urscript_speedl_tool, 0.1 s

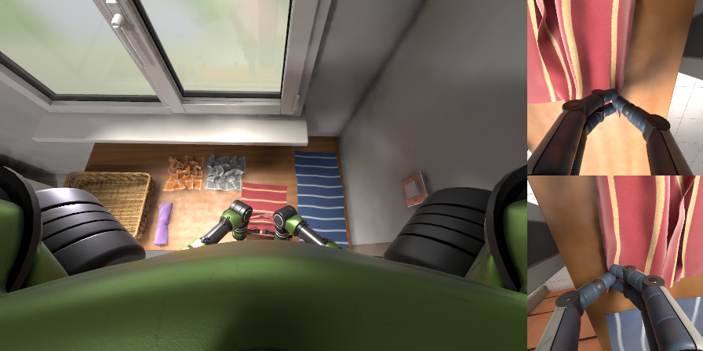R 79 1016 75, 0 100 6, 12 -6 99, 0, tips 0 -8 144, 12 1 146, -12 0 146. L -102 1016 95, 0 100 6, -12 6 -99, 0, tips 0 5 145, 12 -4 146, -12 -4 147. Base. Head 0 69. Camera 1054, 0 93 36, 100 0 0

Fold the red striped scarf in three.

speedl(in_tool([0.002, 0.014, -0.106, -0.08, 0.02, -0.05]), a=5) # right
rq_move(255) # right
set_thumb([0.000, 0.000, 0.000]) # right
set_index([0.000, 0.000, 0.000]) # right
set_middle([0.000, 0.000, 0.000]) # right
speedl(in_tool([-0.003, 0.004, -0.107, 0.10, -0.01, -0.10]), a=5) # left
rq_move(255) # left
set_thumb([0.000, 0.000, 0.000]) # left
set_index([0.000, 0.000, 0.000]) # left
set_middle([0.000, 0.000, 0.000]) # left
set_base([0.000, 0.000, 0.00])
set_head([0.00, 0.00])
